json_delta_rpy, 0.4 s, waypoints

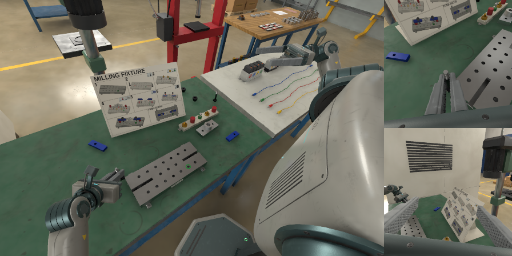R 316 -514 1285, 77 63 -12, 61 -78 -15, 128. L 569 105 959, 31 -69 -66, -88 -47 7, 9. Camera 220 255 1603, 29 -60 -75, -84 -54 10

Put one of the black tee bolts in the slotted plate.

{"right": {"position": {"x": -0.2, "y": 0.0, "z": 0.0}, "rotation": {"roll": -0.1, "pitch": 0.0, "yaw": 0.0}}, "left": {"position": {"x": -51.6, "y": 29.2, "z": -31.9}, "rotation": {"roll": -1.6, "pitch": 1.3, "yaw": 12.5}, "grip": 0.00}}
